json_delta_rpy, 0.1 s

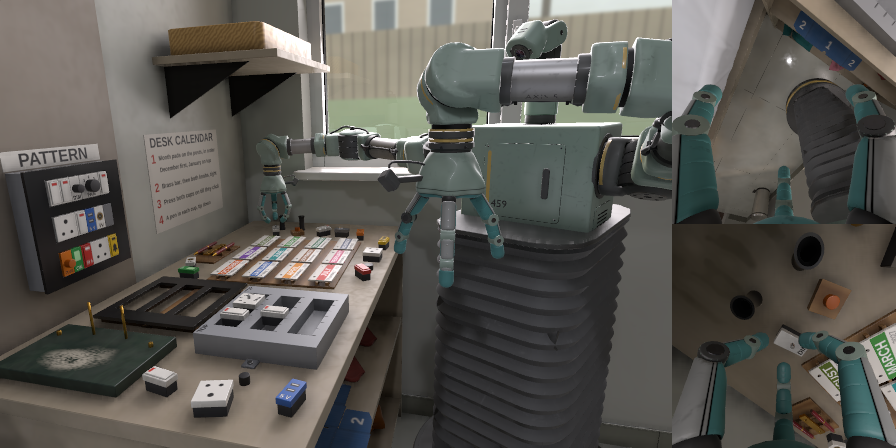R 135 -818 59, 0 0 -100, 60 80 0, 40, tips 0 -28 147, 24 14 147, -24 13 147. L 489 56 198, 0 0 -100, 0 -100 0, 142, tips 0 82 147, 71 -41 147, -71 -41 147. Base. Camera 1016 361 398, -68 -69 -24, -70 71 -3

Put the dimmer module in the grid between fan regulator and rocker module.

{"right": {"position": {"x": 0.2, "y": 0.0, "z": -7.1}}}
